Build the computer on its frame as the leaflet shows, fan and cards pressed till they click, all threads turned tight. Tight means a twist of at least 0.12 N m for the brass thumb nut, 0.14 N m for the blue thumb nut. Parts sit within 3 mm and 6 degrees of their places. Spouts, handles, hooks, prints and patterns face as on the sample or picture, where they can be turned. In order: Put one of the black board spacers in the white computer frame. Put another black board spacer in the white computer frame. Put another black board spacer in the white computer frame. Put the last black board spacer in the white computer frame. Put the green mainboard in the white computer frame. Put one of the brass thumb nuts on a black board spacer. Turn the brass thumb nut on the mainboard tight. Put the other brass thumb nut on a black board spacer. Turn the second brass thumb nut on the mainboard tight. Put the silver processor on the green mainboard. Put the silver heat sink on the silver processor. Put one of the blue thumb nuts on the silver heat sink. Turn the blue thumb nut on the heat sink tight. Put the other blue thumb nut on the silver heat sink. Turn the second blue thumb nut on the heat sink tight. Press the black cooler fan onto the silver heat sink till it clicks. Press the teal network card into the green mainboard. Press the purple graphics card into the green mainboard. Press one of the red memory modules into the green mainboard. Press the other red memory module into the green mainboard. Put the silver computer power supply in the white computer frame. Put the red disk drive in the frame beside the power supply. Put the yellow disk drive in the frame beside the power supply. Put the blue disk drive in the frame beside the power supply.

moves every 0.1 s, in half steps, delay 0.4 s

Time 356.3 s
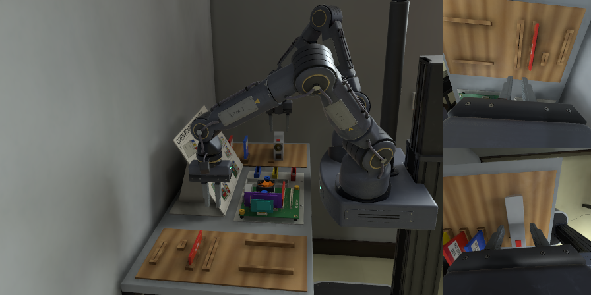C521 R558645677500600500599500484056e597528644 L486642506501600501402501520020e550545481

L489548491
L497542497
L502534499
L502520499
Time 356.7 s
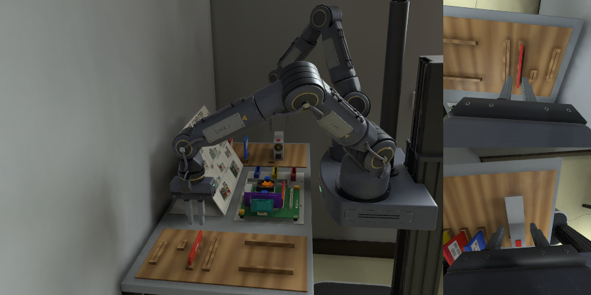C521 R558645677500600500599500484056e597528644 L475649495501600500402501520020e543553478

L502512499
hold
hold
L503498501
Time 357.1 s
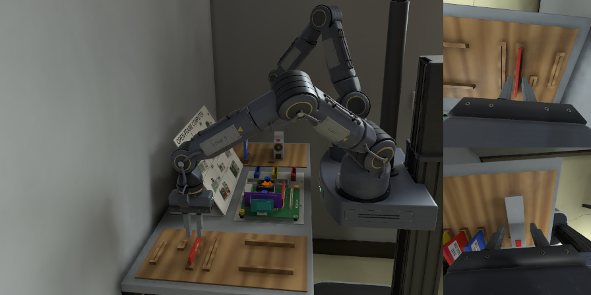C521 R558645677500600500599500484056e597528644 L475658495501600500402501520020e539558478

hold
hold
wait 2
L503498501
hold
